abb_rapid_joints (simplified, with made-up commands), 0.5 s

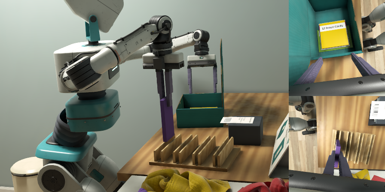R joints 116 67 -89 106 108 -111 -30, 391 -346 188, 0 1 -100, 95 -30 0, 13. L joints 84 52 -70 89 103 -92 -54, 498 226 89, -1 -35 -94, -100 4 0, 100. Torso joints 208. Base. Camera 559 -1783 552, -16 96 -23, 99 14 -8
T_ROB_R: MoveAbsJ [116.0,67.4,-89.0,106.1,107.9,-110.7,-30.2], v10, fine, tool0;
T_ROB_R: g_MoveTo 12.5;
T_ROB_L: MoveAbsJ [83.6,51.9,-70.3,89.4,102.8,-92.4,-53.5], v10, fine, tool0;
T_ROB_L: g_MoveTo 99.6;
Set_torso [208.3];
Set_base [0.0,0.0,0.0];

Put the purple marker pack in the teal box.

T_ROB_R: MoveAbsJ [117.4,52.4,-86.1,94.3,120.5,-102.5,-5.1], v300, fine, tool0;
T_ROB_R: g_MoveTo 0.0;
T_ROB_L: MoveAbsJ [82.9,52.0,-70.9,90.0,101.9,-91.7,-53.2], v20, fine, tool0;
